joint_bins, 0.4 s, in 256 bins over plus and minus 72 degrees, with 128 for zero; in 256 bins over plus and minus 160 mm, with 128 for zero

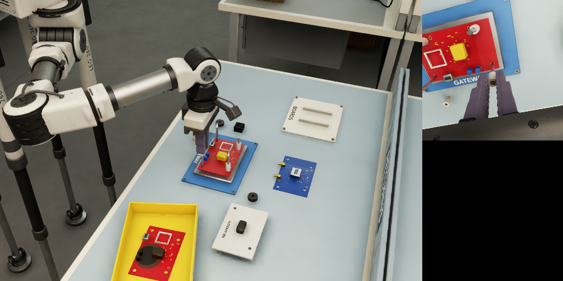R joints 55 92 -81 116 -84 98 45, 678 21 88, 0 0 -100, 28 -96 0, 11. Torso joints 623. Base. Camera 1214 -689 837, -45 63 -63, 81 59 1

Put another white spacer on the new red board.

128 127 126 128 126 127 128 19 128 128 128 128
